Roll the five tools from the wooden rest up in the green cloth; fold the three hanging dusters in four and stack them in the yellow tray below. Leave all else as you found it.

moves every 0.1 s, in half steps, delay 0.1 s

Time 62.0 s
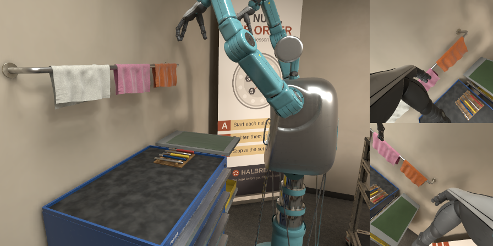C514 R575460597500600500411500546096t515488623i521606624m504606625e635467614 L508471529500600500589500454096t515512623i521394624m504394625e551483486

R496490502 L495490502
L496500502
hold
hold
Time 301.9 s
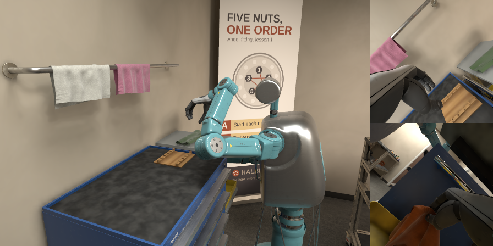C514 R530675583474578443468438429000t515545622i520558624m504557623e617653634 L512564531473595514583530454036t515479624i521428625m504428625e523576466

hold
hold
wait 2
R500500500502500499500
hold
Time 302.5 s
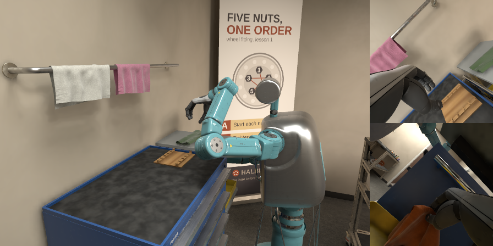C514 R529675583474579444468438428000t515545622i520558624m504557623e617653634 L512564531473595514583530454036t515479624i521428625m504428625e523576466

hold
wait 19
R500502500
R501506502
R502510504
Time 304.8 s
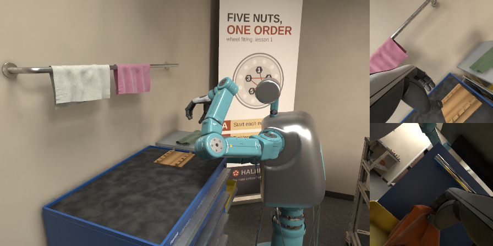C514 R529676583475579444468439428000t515545622i520558624m504557623e617653634 L512564531473595514583530454036t515479624i521428625m504428625e523576466

R502514505502500499500
R502518505504500498500
R502520505
R503520507504502498500
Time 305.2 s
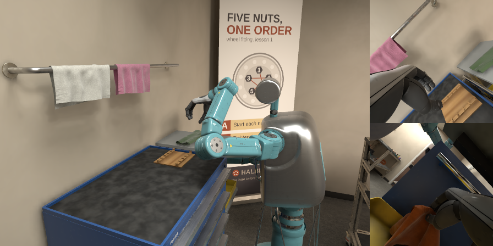C514 R530679584475580445467440427000t515545622i520558624m504557623e617653634 L512564531473595514583530454036t515479624i521428625m504428625e523576466

R504520509
R506518513504500498500
R507516515
R508512518504500498500
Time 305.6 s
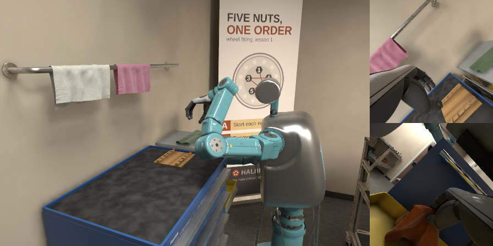C514 R531683587476581447466442426000t515545622i520558624m504557623e618653634 L512564531473595514583530454036t515479624i521428625m504428625e523576466

R512510521
R511508524502500499500
R511508524502500499500
R511508524504500498500
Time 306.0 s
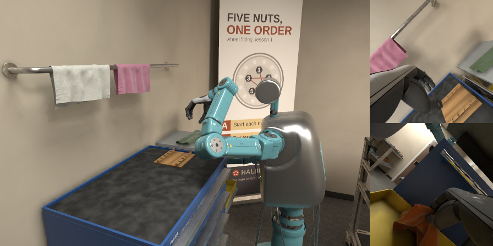C514 R533685592476582449465443425000t515545622i520558624m504557623e620653637 L512564531473595514583530454036t515479624i521428625m504428625e523576466

R511508524
R511508524502500499500
R511508524504500498500
R510508522
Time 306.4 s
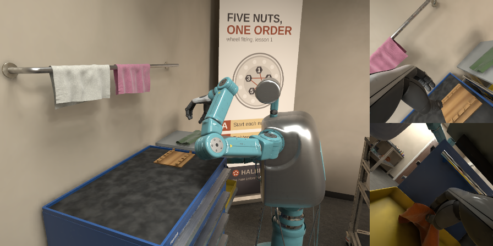C514 R536687597477584450465445424000t515545622i520558624m504557623e622653639 L512564531473595514583530454036t515479624i521428625m504428625e523576466

R510510522502500499500
R510514522502500499500
R510514522502500499500
R510514522504500498500
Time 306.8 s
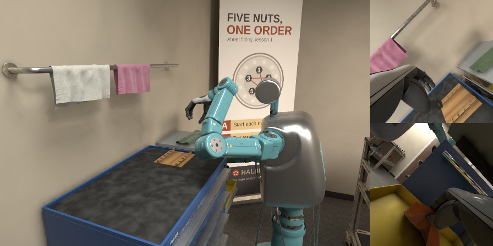C514 R538690601477585452465447423000t515545622i520558624m504557623e624652640 L512564531473595514583530454036t515479624i521428625m504428625e523576466

R510514522
R510514522
R509514520502500499500
R509514520504500498500
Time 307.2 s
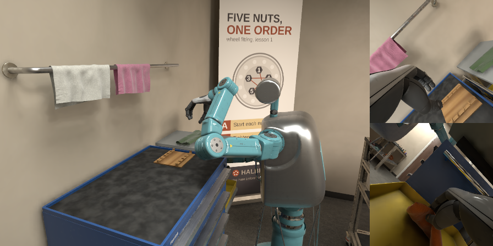C514 R540693606478586453464448422000t515545622i520558624m504557623e625652642 L512564531473595514583530454036t515479624i521428625m504428625e523576466

R509514520
R510514522502500499500
R510514522502500499500
R509512520502500499500
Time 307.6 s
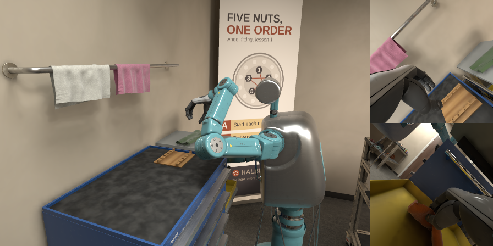C514 R542696610479586455464450421000t515545622i520558624m504557623e626652643 L512564531473595514583530454036t515479624i521428625m504428625e523576466

R509512520502500499500
R509510520
R509508520502500499500
R509506520
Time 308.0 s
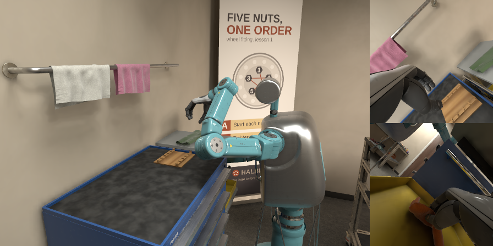C514 R544698615479587455464451421000t515545622i520558624m504557623e627651644 L512564531473595514583530454036t515479624i521428625m504428625e523576466

R509506520502500499500
R507506516
R507506515
R505504511
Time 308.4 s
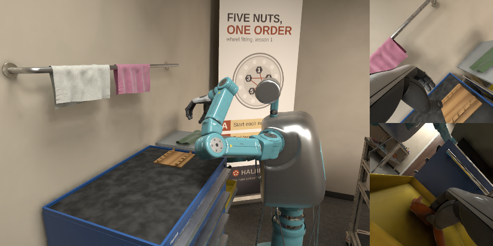C514 R546699618479587456464451421000t515545622i520558624m504557623e627651646 L512564531473595514583530454036t515479624i521428625m504428625e523576466

R503502507
hold
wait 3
Rt502507496i500494497m500502500
Rt501486502i501510501m500514502
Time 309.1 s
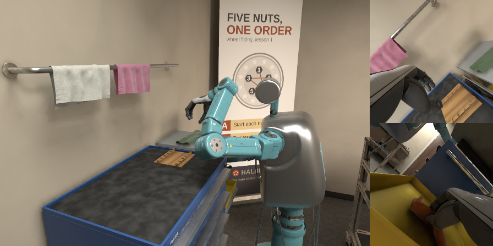C514 R546699619479587456463452421000t515545622i520558624m504557623e627651646 L512564531473595514583530454036t515479624i521428625m504428625e523576466

Rt500470503i501519501m500520502
Rt500467503i500523501m500516501
Rt499478501i500515500m500512500
Rt500491500
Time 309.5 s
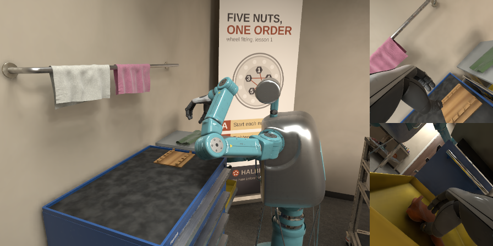C514 R546699619479587456463452421048t515515624i521579625m504576625e627651646 L512564531473595514583530454036t515479624i521428625m504428625e523576466

Rt500498500
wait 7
R500500500
hold
R500498500
hold
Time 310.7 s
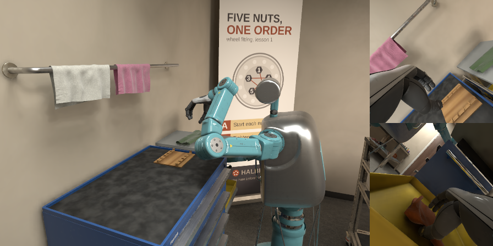C514 R546699619479588456463452420052t515513624i521580625m504580625e628651646 L512564531473595514583530454036t515479624i521428625m504428625e523576466

R501498502499500498500
hold
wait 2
R500498500
R500498500502500499500
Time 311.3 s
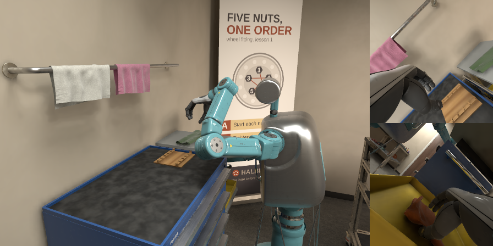C514 R546699620480588456463452421052t515513624i521580625m504580625e627650646 L512564531473595514583530454036t515479624i521428625m504428625e523576466

R501498502
R502496504504498498500
R503494507505498498500
R505490511507500497500
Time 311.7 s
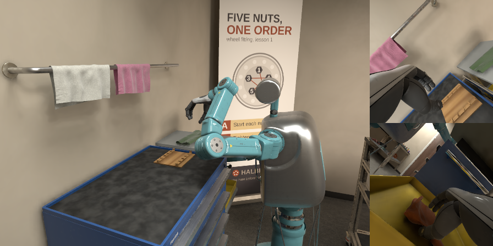C514 R547698620481589458463454419052t515513624i521580625m504580625e628650647 L512564531473595514583530454036t515479624i521428625m504428625e523576466

R505486511507500497500
R505480511507500497500
R503472512507500497500
R504466509505500498500
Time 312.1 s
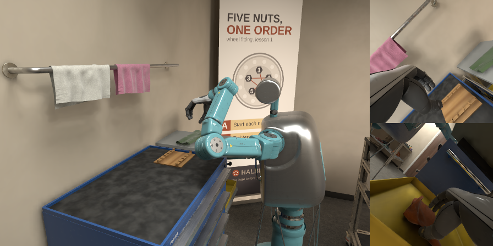C514 R548695623484591463462459417052t515513624i521580625m504580625e630648650 L512564531473595514583530454036t515479624i521428625m504428625e523576466

R503460507504500498500e510484522
R503458507504500498500
R503456507504500498500
R503456507504500498500
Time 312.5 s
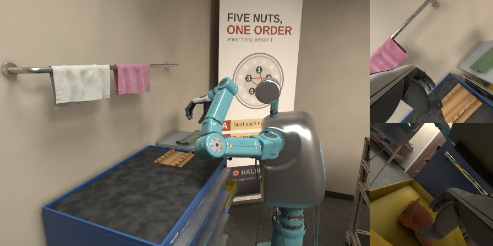C514 R549686624485593466461463416052t515513624i521580625m504580625e632645654 L512564531473595514583530454036t515479624i521428625m504428625e523576466

R503456507
R503456507502500499500
R502460505504500498500
R502466505
